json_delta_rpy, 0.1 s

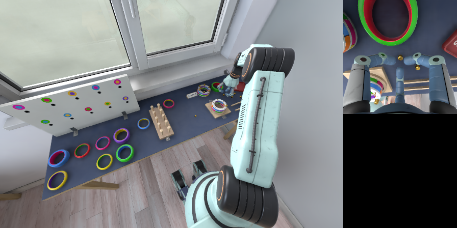R 445 -414 27, 1 1 -100, -63 -77 -1, 21, tips 0 -18 132, 16 9 132, -16 10 133. Base. Camera 43 183 640, 51 -22 -83, -39 -92 0

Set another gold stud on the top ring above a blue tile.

{"arm": {"position": {"x": 0.4, "y": -0.2, "z": -4.7}}}
